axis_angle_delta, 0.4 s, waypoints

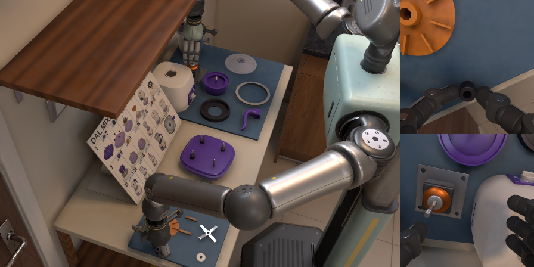R 593 -466 172, -1 -1 -100, 0 100 -1, 81, tips 0 -50 145, 23 49 146, 0 49 146, -23 49 146. L 584 336 30, 0 0 -100, -70 71 0, 16, tips 0 18 144, 23 -103 129, 0 -16 146, -23 -100 131. Base. Camera 427 989 1291, 5 -67 -74, -99 -13 5

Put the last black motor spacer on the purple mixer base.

right position: 0.0 0.0 0.0; rotation: 0.42 -0.90 -0.09 0.1; gripper: 8.2; thumb: 0.0 0.0 0.0; index: 0.0 0.0 -0.1; middle: 0.0 0.0 -0.1; ring: 0.0 0.0 -0.1
left position: -0.1 0.0 -0.3; rotation: -0.40 -0.91 0.08 0.1; gripper: 0.0; thumb: 0.0 -0.6 -0.3; index: 0.0 0.6 0.5; middle: 0.0 1.2 -0.4; ring: 0.0 0.3 0.3
base: 0.0 0.0 0.0
